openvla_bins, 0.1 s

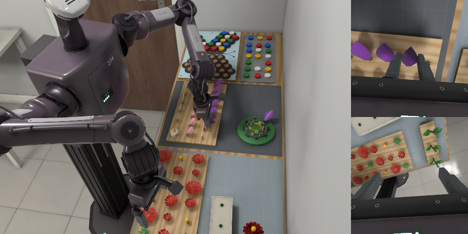R -58 233 907, 11 67 73, -40 70 -59, 110. L 148 23 1489, 28 68 68, -22 73 -64, 30. Base. Camera 1191, -11 -67 -73

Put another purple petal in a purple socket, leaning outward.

128 128 128 128 128 128 255 135 123 121 128 127 127 61 128 128 128
